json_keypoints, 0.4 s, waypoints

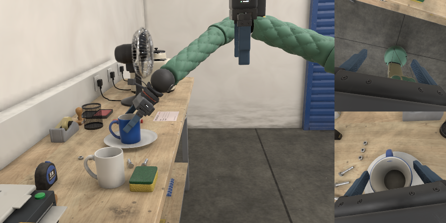R 964 -134 76, 67 23 -71, 32 -95 0, 110. L 586 267 364, 0 0 -100, 0 -100 0, 110. Camera 649 990 454, 13 -95 -28, -99 -13 -5
{"right": {"points": [884.5, -161.8, 161.6, 943.3, -73.0, 76.4, 985.4, -195.6, 76.2]}, "left": {"points": [585.8, 266.9, 484.1, 585.8, 201.7, 364.2, 585.8, 331.7, 364.0]}}

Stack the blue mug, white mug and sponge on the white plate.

{"right": {"points": [779.6, -241.5, 225.8, 838.5, -152.6, 140.7, 880.5, -275.2, 140.4]}, "left": {"points": [690.4, 232.7, 389.3, 706.1, 165.3, 271.6, 714.2, 295.1, 270.2]}}
